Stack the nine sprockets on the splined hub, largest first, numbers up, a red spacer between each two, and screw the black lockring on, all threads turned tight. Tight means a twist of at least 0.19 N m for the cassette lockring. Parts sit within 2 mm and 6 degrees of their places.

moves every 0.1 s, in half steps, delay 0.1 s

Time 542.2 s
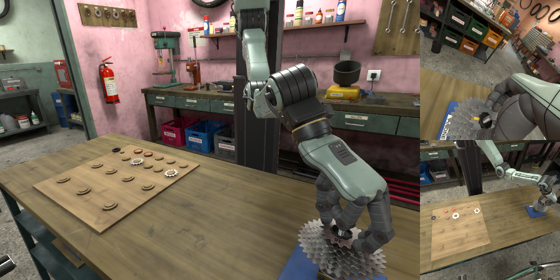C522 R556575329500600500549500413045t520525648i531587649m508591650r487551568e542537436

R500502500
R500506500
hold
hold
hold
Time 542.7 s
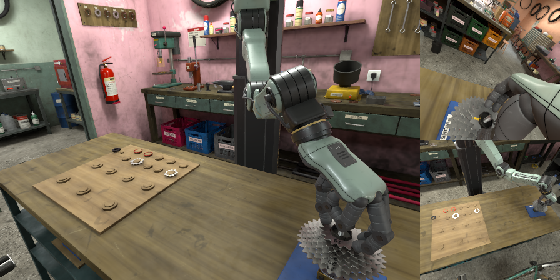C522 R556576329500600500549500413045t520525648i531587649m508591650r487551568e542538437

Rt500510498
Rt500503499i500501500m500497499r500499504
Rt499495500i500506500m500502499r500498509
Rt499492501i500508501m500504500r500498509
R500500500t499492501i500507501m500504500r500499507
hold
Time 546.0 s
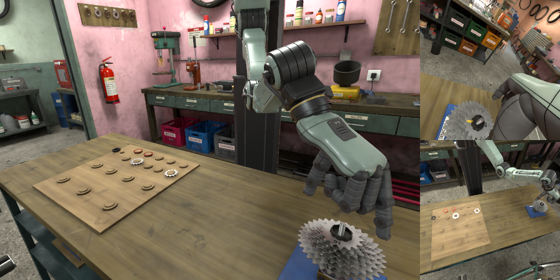C522 R555566331500600500548500413074t519493649i519619650m508553590r487549580e541537436

R429512583500518500500t500510500i500490500
R426516590502520499500t500509500i500490500
R424520591502520499500t500508498i500490494
R424520591503520501500t501510491i501490488
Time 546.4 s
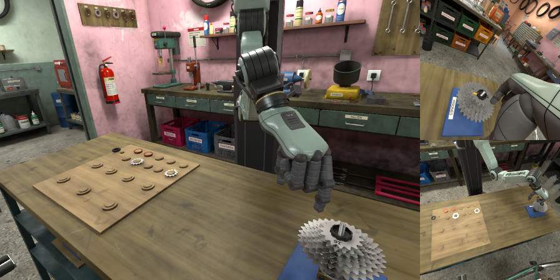C522 R540567348500600498537498407053t519507649i519605650m508553590r487549580e536552450

R424520591503522501500t502510484i502491484
R424520591503522501500t502508484i501497492
R424522591503522501500i501498494
R424520591503520501500t500502496
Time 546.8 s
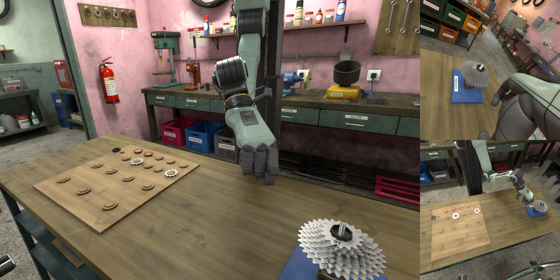C522 R526571366500600498524498403034t521519637i521592635m508553590r487549580e531563466

R424520591503520501500
R421520591503522501500
R423522592503522501500
R424520591501522502500
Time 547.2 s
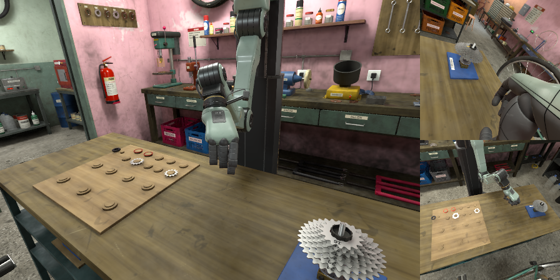C522 R507576388500600498506498400030t522522630i522591632m508553590r487549580e529571481

R424520591500522500500
R423520589502522499500
R423520589503520501500
R423520589501520502500
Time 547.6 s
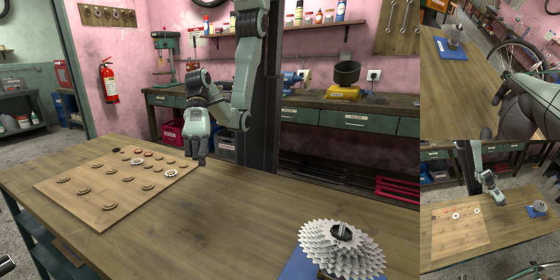C522 R491580409501600498489498401030t522522630i522591632m508553590r487549580e529575495

R424520591501522502500
R424520591503522501500
R423520592503522501500
R423520592501522502500
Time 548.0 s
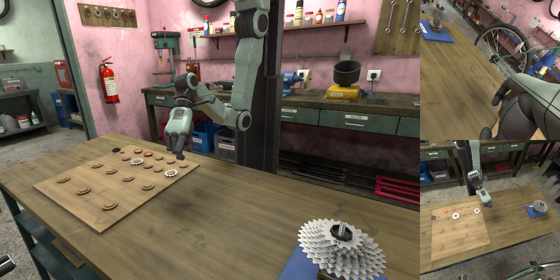C522 R474584429500600498473498404030t522522630i522591632m508553590r487549580e530577505

R424520591501522502500
R424522591503522501500
R423520589503522501500
R421518591501522502500
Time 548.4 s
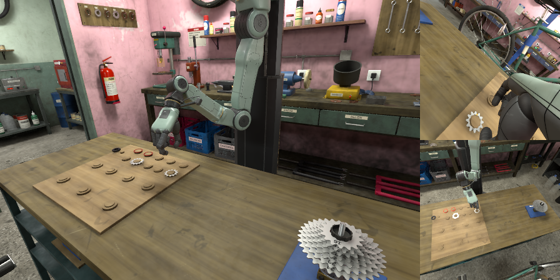C522 R458588449500600498458498409030t522522630i522591632m508553590r487549580e531578511

R421520591502522503500
R423520592502522503500
R423520592501522502500
R424520591501522502500
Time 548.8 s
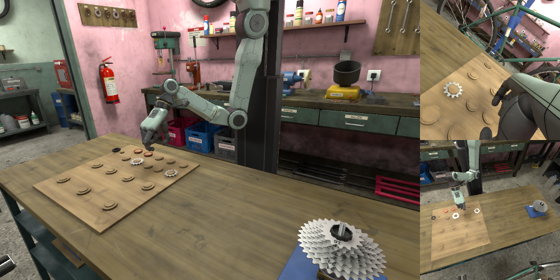C522 R443592466499600498445498416030t522522630i522591632m508553590r487549580e527577515

R429526583503520501500
R438534572503518501500
R461538546
R483534521501504502500
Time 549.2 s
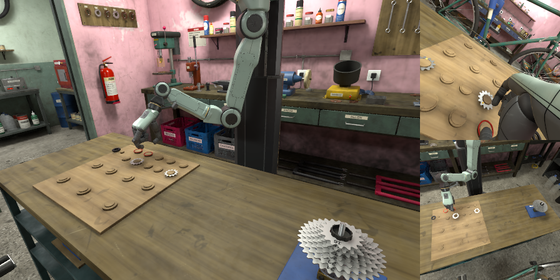C522 R426598487499600498432498427030t522522630i522591632m508553590r487549580e521576518

R495522506
hold
hold
hold
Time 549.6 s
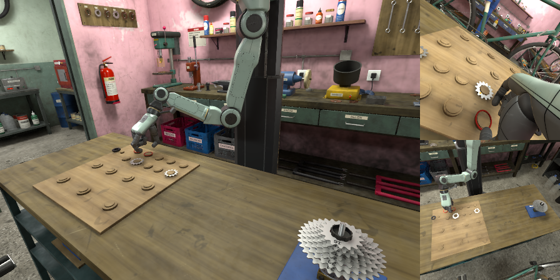C522 R424603489499600498431498428030t522522630i522591632m508553590r487549580e522576518

R500506500
R499514498
R499522498
R500526500
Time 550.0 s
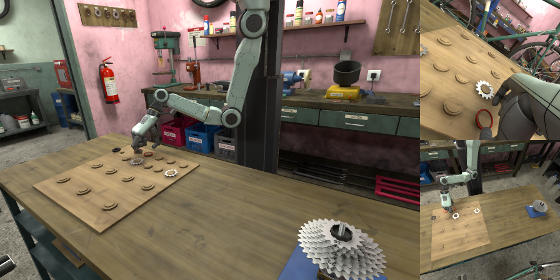C522 R423605489499600499431498428030t522522630i522591632m508553590r487549580e522576518

R500522500501502502500
R500512500
R502506499500500500500
hold
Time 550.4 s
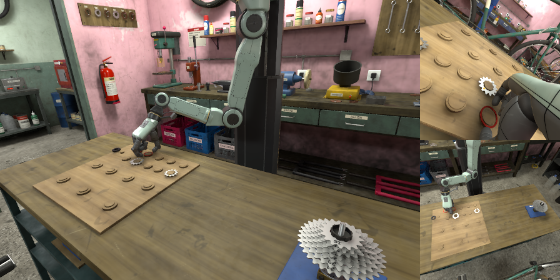C522 R423609489498600499430498428030t522522630i522591632m508553590r487549580e524577518

hold
hold
R500500500t500503498i500496498
Rt501504498i501495498
Rt501504499
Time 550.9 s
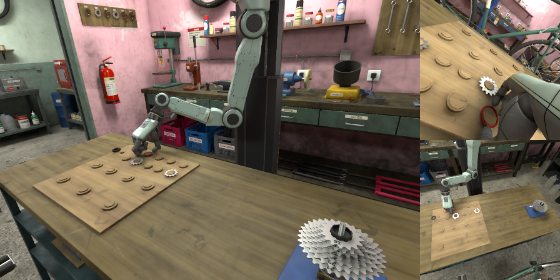C522 R423610489499600499430498428028t522524629i522589631m508553590r487549580e524577518

Ri500496500
Rt500504500i500495500
hold
Rt500499500i500499500
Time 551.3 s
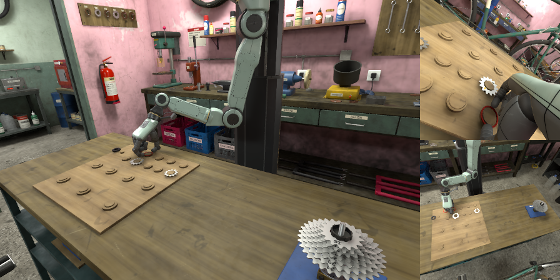C522 R423610489499600499430498428022t522527629i523584630m508553590r487549580e524577518

Rt500501499i500498499m500500498r500500499
Rt500502499i500497499m500499496r500500497
Rr500500496
Rt500503500i500497500m500500496
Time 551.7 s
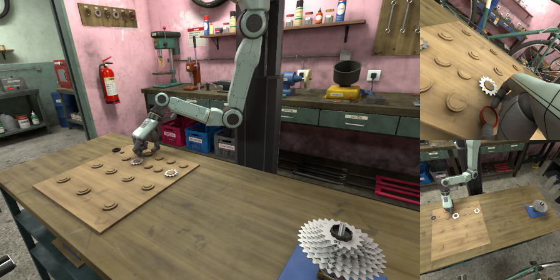C522 R423609489498600499430498428020t522528628i523583630m508552587r487549578e524577518

Rm500500496r500500497
Rr500501497
Ri501496499m500501497
hold
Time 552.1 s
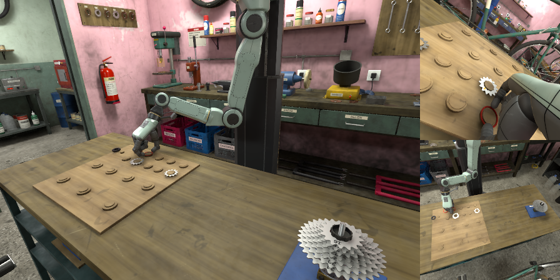C522 R423609489498600499430498428020t522529629i523583630m508552583r487549573e524577518

R500498500
R500490500
R501476497
R502460496
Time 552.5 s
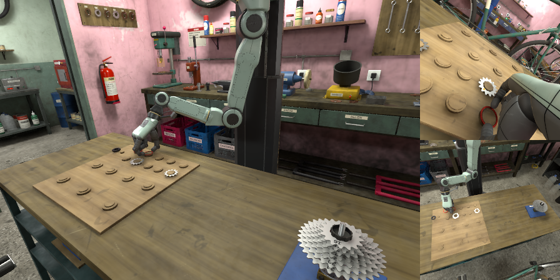C522 R423608489499600499430498428020t522529629i523583631m508553581r487550573e524577518

R517454479
R539456451
R560466429
R570476415
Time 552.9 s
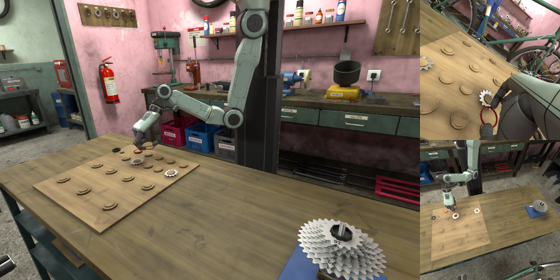C522 R429598482498600499430498428020t522529629i523583631m508553581r487550573e524577517

R574480410
R574482410497502499500
R576484409
R576484409
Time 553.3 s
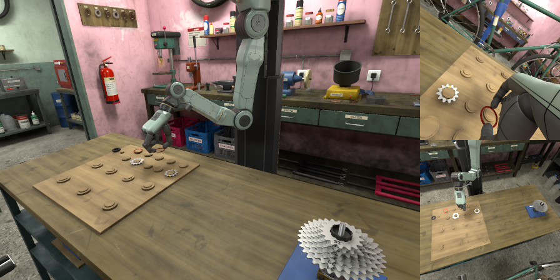C522 R446594462498600499429498429020t522529629i523583631m508553581r487550573e534579515

R574482410
R574482410
R574484410499500498500
R574482410
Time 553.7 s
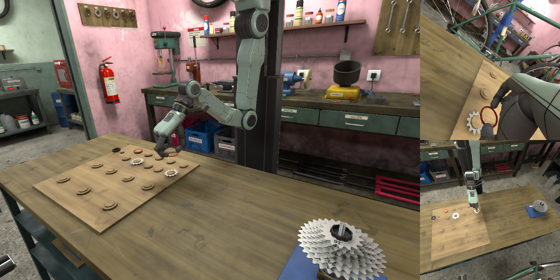C522 R463590442498600499429498429020t522529629i523583631m508553581r487550573e538579513

R576482409
R576482409497500499500
R574482410
R574482410499502498500t501503499r500500499
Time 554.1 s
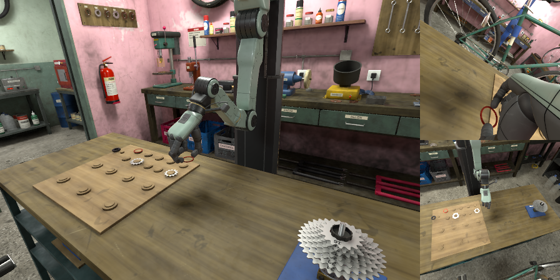C522 R479586422498600498429497430020t522529629i523583631m508553581r487550573e538578507

R574482410
R574482410
R574482410
R574482410
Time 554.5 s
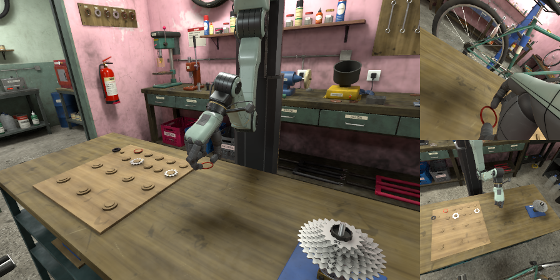C522 R494583404498600499428497431020t523529629i523583631m508553581r487550572e538576495

R574482410498500501500
R574482410
R576482409
R575482412499500498500
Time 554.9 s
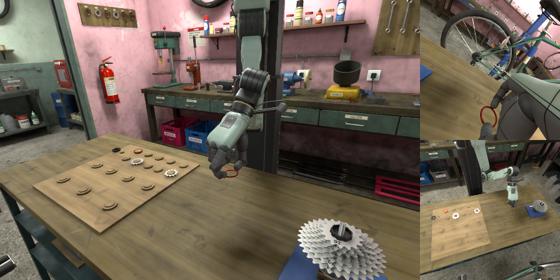C522 R513578381497600498428497431020t523529629i523583631m508553581r487550572e541571479

R574482413
R574482410497500499500
R574482410
R574482410497502499500
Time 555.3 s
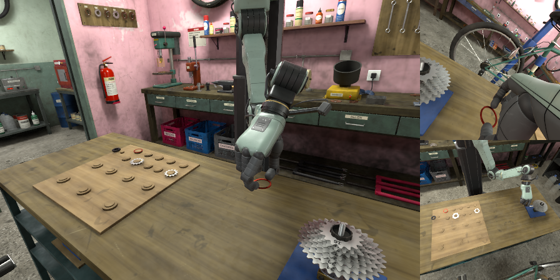C522 R529574361497600498428497431020t523529629i523583631m508553581r487550572e547562463

R574482410
R574482410
R570486415
R563490422
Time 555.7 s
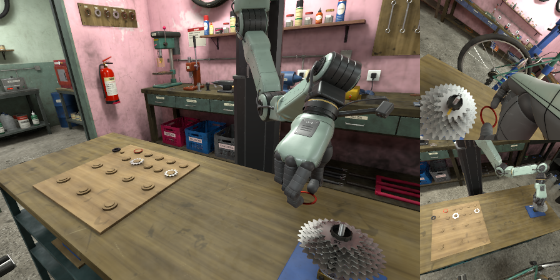C522 R546571341497600498427497432020t523529629i523583631m508553581r487550572e555549447

R549500437
R530516462
R510524483
R501516494
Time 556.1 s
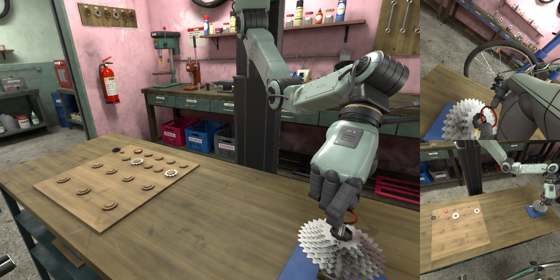C522 R556572330497600498427497432020t523529629i523583631m508553581r487550572e561537437

hold
R498500501
hold
hold
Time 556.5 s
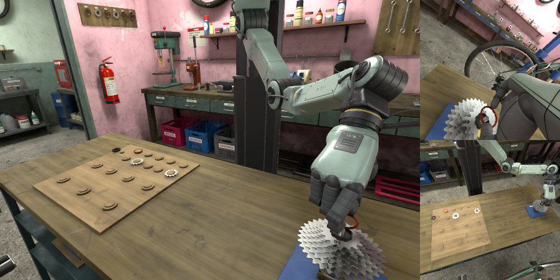C522 R556573329498600497427496432020t523529629i523583631m508553581r487550572e561537437

R497504499502500499500
R497510499506500498500
R496518498509500496500
R496524498511500495500
R496520498509500496500
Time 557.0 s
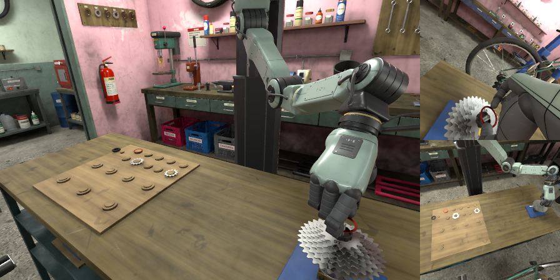C522 R555576329499600501427500432020t523529629i523583631m508553581r487550572e561535436

R499512498506500498500
R500506500
R502504503
R502502503
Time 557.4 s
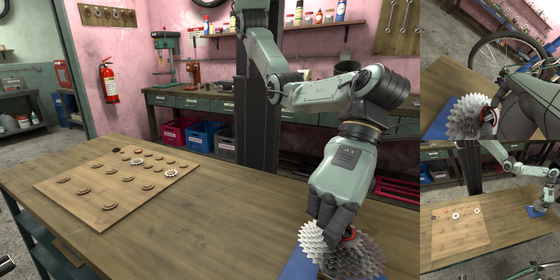C522 R555579329501600507427505432020t523529629i523583631m508553581r487550572e560532434

R505502504
R504502502497500502500
R502502503495500506500
R502502503493500507500
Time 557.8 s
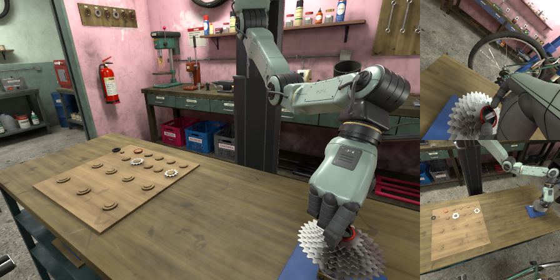C522 R556579330500600505427504432020t523529629i523583631m508553581r487550572e561533435

R501502502493500507500
R498502501495500506500
R497502499
hold
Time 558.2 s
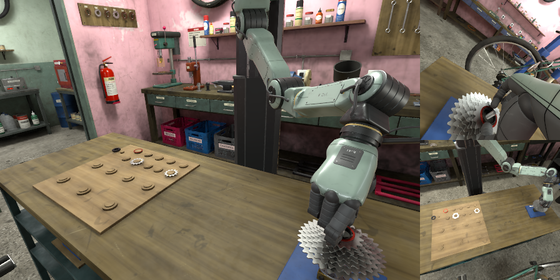C522 R556580330495600501427497432020t523529629i523583631m508553581r487550572e562536437

hold
hold
hold
R500504500
R500506500
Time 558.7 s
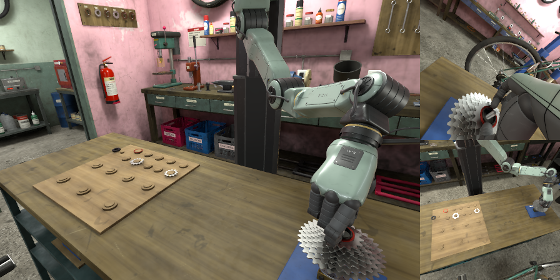C522 R555580330495600500427496432020t523529629i523583631m508553581r487550572e562536437

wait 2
Rt500501499i500498499
Rt500499500i500499500
Ri500501500
Rt500499500
Rt500499500i500502500
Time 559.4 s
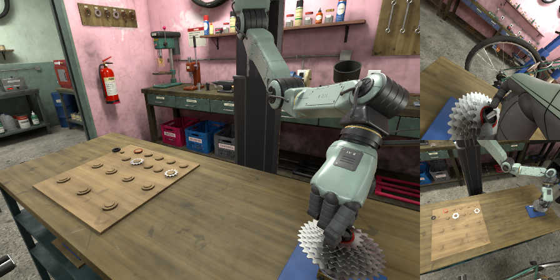C522 R555581330495600500427496432021t523528629i523583631m508553581r487550572e562537437

Rt500498500i500502500
Rt500497500i500504500
Rt500497500
R500494500t500497500
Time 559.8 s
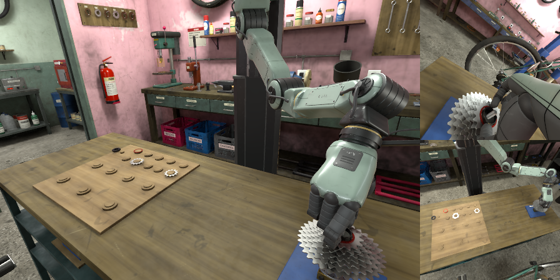C522 R555581330495600500427496432024t523526628i523585631m508553581r487550572e562537437

R500482500t500498501i499501500
R493462505t499501500m500500503r500499503
R485444513i499499500m500499505r500499505
R468454532500502500500t499502500i500499500m500499506r500499506
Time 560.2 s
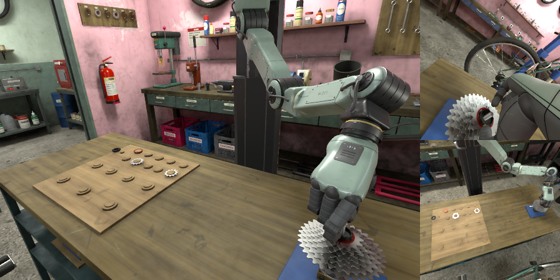C522 R555577330495600500427496432027t523524629i522587630m508553582r487549573e562536437

R447482554m500500505
R431506569r500500502
R422514578502500499500r500500501
R416516582502502499500r500500501
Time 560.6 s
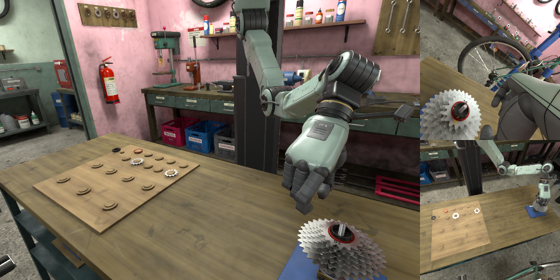C522 R545571340495600500426496432025t522526629i522586630m508553589r487548579e556546444

R415518585
R415520585
R415520585502502499500
R415518585
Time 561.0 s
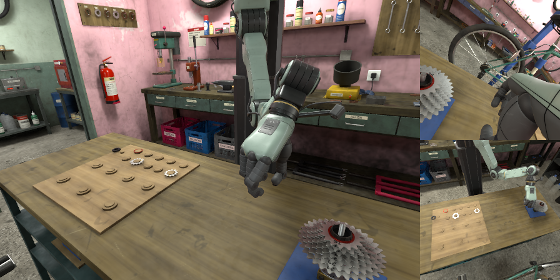C522 R526574359496600499426496433025t522526629i522586630m508553589r487548579e547559458

R415518585
R417518584
R417518584
R417516584500502500500
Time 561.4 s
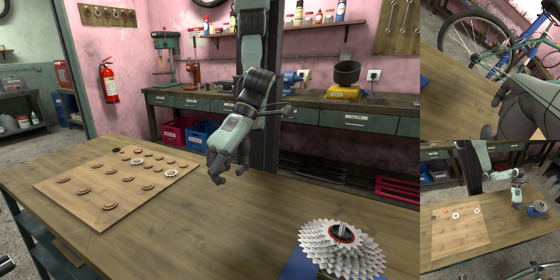C522 R508578378496600499425497433025t522526629i522586630m508553589r487548579e540568473

R415516585
R417518584
R419518583503502501500
R417516584
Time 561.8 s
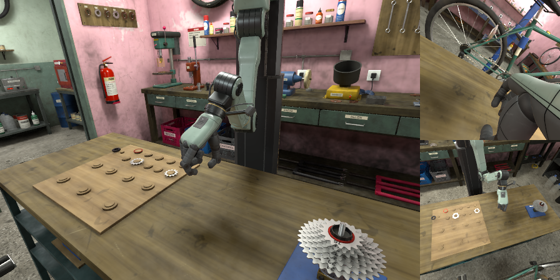C522 R489582396497600499425497434025t522526629i522586630m508553589r487548579e535574487

R417516584500502500500
R419516583
R419516583500502500500
R417516584
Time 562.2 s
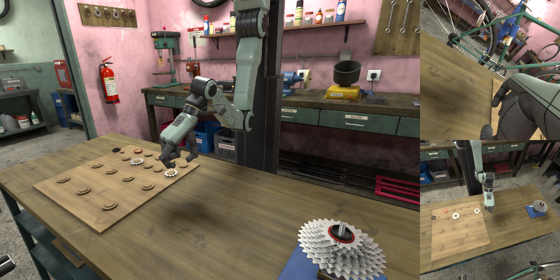C522 R471586415497600499424497435025t522526629i522586630m508553589r487548579e533576498

R416516582
R419518583
R417518584500502500500
R417516584
